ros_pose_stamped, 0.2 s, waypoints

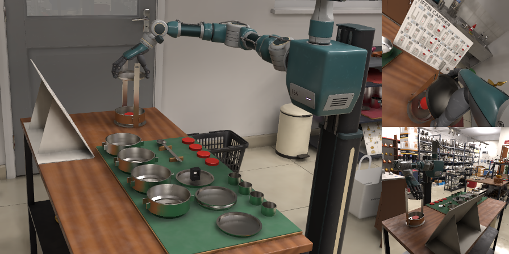R 478 -614 202, 2 1 -100, 99 -13 2, 96, tips 16 -16 120, 21 114 118, 4 116 119, -12 114 117, -28 109 98. Base. Camera 1129 1317 737, -41 -85 -34, -91 41 5
pose: {position: {x: 0.4782, y: -0.6136, z: 0.2022}, orientation: {x: 0.753, y: 0.658, z: 0.011, w: 0.004}}
gripper: {position: 0.0960}
thumb: {thumb_x: 0.0155, thumb_y: -0.0164, thumb_z: 0.1196}
index: {index_x: 0.0210, index_y: 0.1143, index_z: 0.1183}
middle: {middle_x: 0.0038, middle_y: 0.1158, middle_z: 0.1188}
ring: {ring_x: -0.0124, ring_y: 0.1136, ring_z: 0.1172}
little: {little_x: -0.0284, little_y: 0.1092, little_z: 0.0985}
base: {forward: 0.0000, left: 0.0000, turn_left: 0.000}

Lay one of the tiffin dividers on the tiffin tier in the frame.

pose: {position: {x: 0.4784, y: -0.6132, z: 0.1623}, orientation: {x: 0.753, y: 0.658, z: 0.016, w: 0.004}}
thumb: {thumb_x: 0.0147, thumb_y: -0.0017, thumb_z: 0.1229}
index: {index_x: 0.0200, index_y: 0.1035, index_z: 0.1221}
middle: {middle_x: 0.0040, middle_y: 0.1128, middle_z: 0.1191}
ring: {ring_x: -0.0122, ring_y: 0.1115, ring_z: 0.1180}
little: {little_x: -0.0284, little_y: 0.1099, little_z: 0.0980}
base: {forward: 0.0000, left: -0.0001, turn_left: 0.000}
